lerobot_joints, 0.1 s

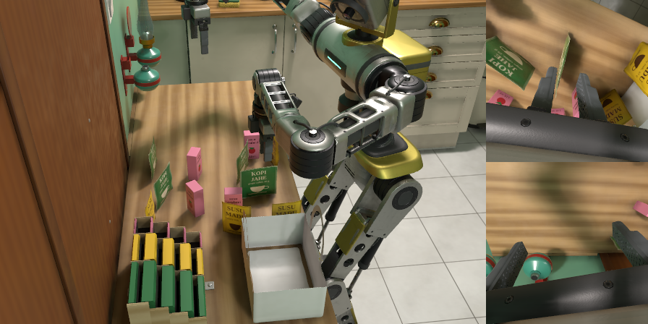R joints 146 67 -127 105 113 -100 33, 380 -349 308, 0 0 -100, 0 100 0, 110. L joints 87 25 -87 122 -91 93 -88, 312 43 148, 0 0 -100, 9 100 0, 27. Torso joints 404. Base. Camera 732 1103 949, -26 -77 -59, -95 32 0
{"right_j1.pos": 145.8, "right_j2.pos": 66.7, "right_j3.pos": -127.2, "right_j4.pos": 105.0, "right_j5.pos": 112.9, "right_j6.pos": -99.9, "right_j7.pos": 33.4, "right_grip.pos": 100, "left_j1.pos": 86.9, "left_j2.pos": 25.0, "left_j3.pos": -87.2, "left_j4.pos": 122.1, "left_j5.pos": -91.3, "left_j6.pos": 93.0, "left_j7.pos": -88.0, "left_grip.pos": 24, "t1.pos": 404.0, "forward.pos": 0.0, "left.pos": 0.0, "turn_left.pos": 0.0}

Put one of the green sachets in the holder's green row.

{"right_j1.pos": 145.9, "right_j2.pos": 66.6, "right_j3.pos": -127.1, "right_j4.pos": 104.8, "right_j5.pos": 113.1, "right_j6.pos": -100.2, "right_j7.pos": 33.4, "right_grip.pos": 100, "left_j1.pos": 86.2, "left_j2.pos": 24.4, "left_j3.pos": -89.3, "left_j4.pos": 120.7, "left_j5.pos": -93.6, "left_j6.pos": 91.1, "left_j7.pos": -89.4, "left_grip.pos": 24, "t1.pos": 401.7, "forward.pos": -0.2, "left.pos": 0.0, "turn_left.pos": 0.0}
